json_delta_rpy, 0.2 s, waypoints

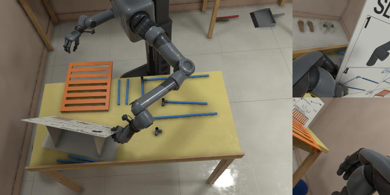R 465 -173 786, 52 26 -82, 74 35 58, 35, tips 16 21 123, 26 72 124, 6 72 124, -13 40 67. L 451 572 894, 43 -75 -50, -58 -65 49, 0, tips 17 -38 123, 24 -52 125, 6 -52 124, -13 -41 58. Base. Camera 453 1108 2051, -18 -47 -86, -89 46 -6

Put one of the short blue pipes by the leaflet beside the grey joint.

{"right": {"position": {"x": -0.1, "y": 0.0, "z": 0.1}, "thumb": {"thumb_x": 0.1, "thumb_y": 0.1, "thumb_z": 0.0}, "index": {"index_x": -0.1, "index_y": -0.4, "index_z": -0.1}, "middle": {"middle_x": 0.0, "middle_y": 0.7, "middle_z": 0.0}, "ring": {"ring_x": 0.0, "ring_y": 0.0, "ring_z": 0.1}}, "left": {"position": {"x": -2.9, "y": -3.8, "z": -0.2}, "rotation": {"roll": 0.0, "pitch": 0.0, "yaw": 0.5}, "thumb": {"thumb_x": 2.1, "thumb_y": -16.2, "thumb_z": -5.8}, "index": {"index_x": -0.9, "index_y": 10.4, "index_z": -4.0}, "middle": {"middle_x": 0.0, "middle_y": 5.9, "middle_z": -3.4}, "ring": {"ring_x": 0.0, "ring_y": -0.9, "ring_z": -1.6}}}
